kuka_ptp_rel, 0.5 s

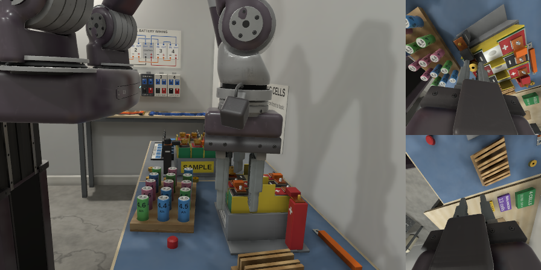R joints 16 13 46 107 0 13 -100, 336 -269 179, 0 0 -100, 100 -10 0, 32. L joints -28 33 38 93 0 16 81, 376 19 132, 0 0 -100, 80 -60 0, 19. Torso joints 829. Base. Camera 263 -639 349, 6 98 -21, 100 -5 3

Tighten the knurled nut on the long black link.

L: PTP_REL {A1 -0.03, A2 0.02, A3 0.06, A4 -0.13, A5 -0.04, A6 0.00, A7 -60.37}
L: GRIP(0.4)
